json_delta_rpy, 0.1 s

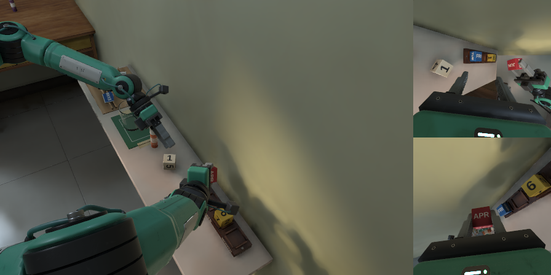R 675 -276 184, 74 43 -52, -33 -43 -84, 39. L 674 -98 151, 11 -80 -59, -24 -59 77, 66. Camera 297 -626 894, 48 47 -74, 75 -66 7

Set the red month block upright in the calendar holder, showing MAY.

{"right": {"position": {"x": 0.0, "y": -12.3, "z": -6.1}, "rotation": {"roll": -5.7, "pitch": -0.6, "yaw": 0.4}, "grip": 0.01}, "left": {"position": {"x": 1.7, "y": 2.9, "z": -6.8}, "rotation": {"roll": 4.5, "pitch": 4.2, "yaw": 3.7}}}
